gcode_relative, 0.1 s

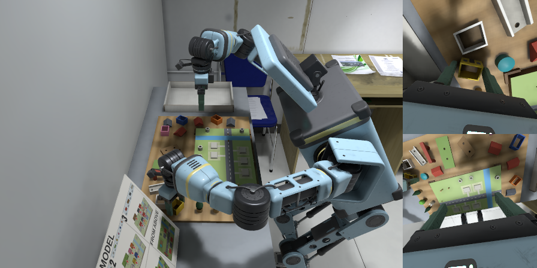R 514 -97 291, 0 0 -100, 0 -100 0, 110. L 600 216 33, 0 0 -100, -54 -84 0, 59. Base. Camera 473 1008 952, 3 -80 -60, -100 -3 -1

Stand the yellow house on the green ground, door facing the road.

T2 G91 G1 X0.0 Y0.0 Z0.0 A0.0 B0.0 C0.0 S41.5
